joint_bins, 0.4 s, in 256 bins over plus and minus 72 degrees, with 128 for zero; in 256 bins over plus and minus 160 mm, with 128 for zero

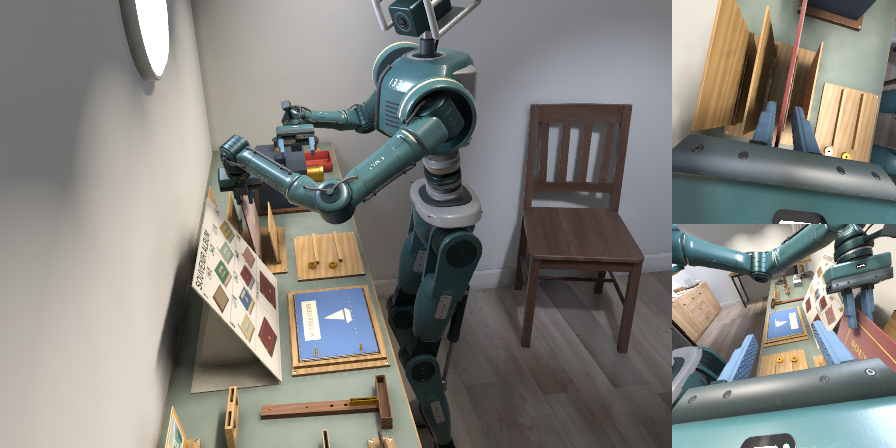R joints 18 46 -25 115 -61 60 -65, 379 -81 276, -1 98 -17, 100 1 0, 74. L joints 58 20 -51 78 76 -85 -45, 534 28 191, 0 -51 -86, -100 -1 1, 22. Torso joints 496. Base. Camera 402 1633 909, -6 -89 -45, -99 9 -5

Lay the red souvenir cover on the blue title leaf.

128 128 128 128 128 128 128 173 126 130 128 134 128 128 131 0 128 128 128 128
